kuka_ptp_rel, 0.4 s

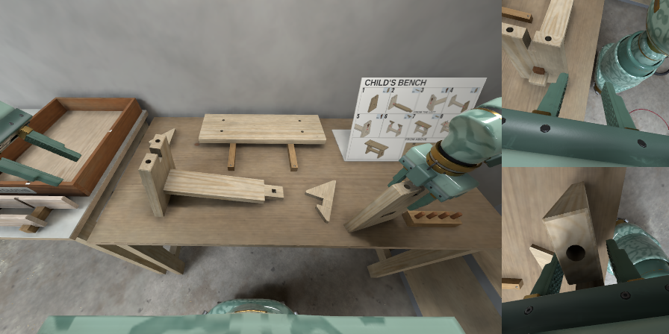R joints 96 81 -95 123 -126 101 -95, 382 -375 931, 0 -1 -100, -96 -28 0, 55. L joints 92 93 -75 115 -81 100 -100, 362 345 1063, 0 -62 -78, -100 2 -1, 46. Torso joints 300. Base. Head 0 52. Camera 156 0 1328, 61 0 -79, 0 -100 0

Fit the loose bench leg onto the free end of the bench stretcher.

R: PTP_REL {A1 -1.01, A2 -0.24, A3 -0.39, A4 -0.29, A5 -0.24, A6 -1.45, A7 0.72}
